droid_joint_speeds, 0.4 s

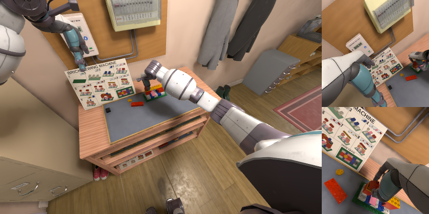R joints 59 30 -45 89 27 -71 34, 824 -149 895, 2 -2 -100, 100 10 2, 11, tips 18 37 152, 27 82 154, 9 55 79. L joints 87 39 -49 115 52 -105 55, 688 129 1250, 0 0 -100, -100 0 0, 119, tips 22 14 152, 30 -130 154, 6 -130 154. Torso joints 528. Camera 150 -25 1496, 59 -21 -78, -33 -94 0

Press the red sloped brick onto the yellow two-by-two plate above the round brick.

[-0.01, -0.01, 0.00, -0.01, -0.02, 0.01, 0.01, 1.00, 0.000, 0.000, 0.000, 0.000, 0.000, 0.000, 0.000, 0.000, 0.000, 0.00, 0.00, 0.00, 0.00, 0.00, 0.00, 0.00, 0.00, 0.000, 0.000, 0.000, 0.000, 0.000, 0.000, 0.000, 0.000, 0.000, 0.000]
